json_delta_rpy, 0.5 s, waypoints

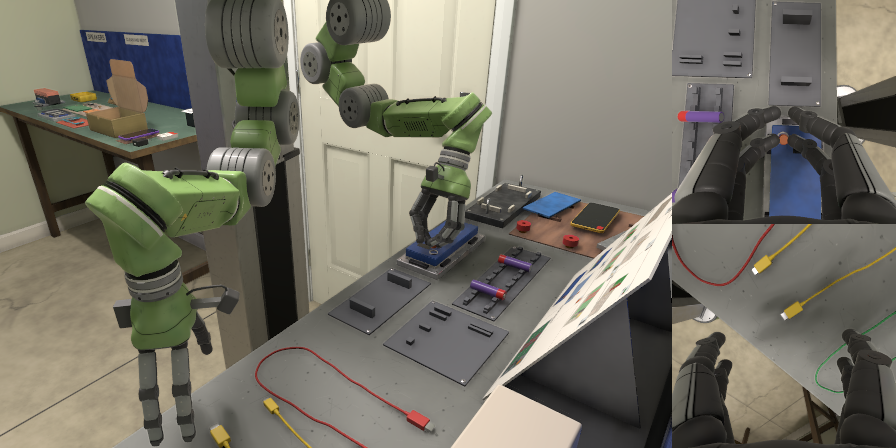R 220 -570 83, 3 2 -100, 58 -82 0, 126, tips 18 -74 147, 18 74 147, -18 74 147, -18 -74 147. L 361 -36 78, -9 -44 -89, -98 19 0, 7, tips 19 12 147, 18 -11 147, -18 -12 147, -18 12 147. Base. Camera 638 -876 537, -46 77 -44, 87 50 -3

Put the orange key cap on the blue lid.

{"right": {"position": {"x": -0.2, "y": 0.1, "z": -0.8}, "rotation": {"roll": -0.1, "pitch": 0.0, "yaw": 0.0}}, "left": {"position": {"x": 0.2, "y": 1.0, "z": -11.4}, "rotation": {"roll": 0.4, "pitch": -0.3, "yaw": 0.1}, "thumb": {"thumb_x": 0.0, "thumb_y": 0.2, "thumb_z": 0.1}, "index": {"index_x": 0.0, "index_y": -0.5, "index_z": 0.4}, "middle": {"middle_x": 0.0, "middle_y": 7.0, "middle_z": -2.0}, "ring": {"ring_x": 0.0, "ring_y": -7.0, "ring_z": -2.0}}}
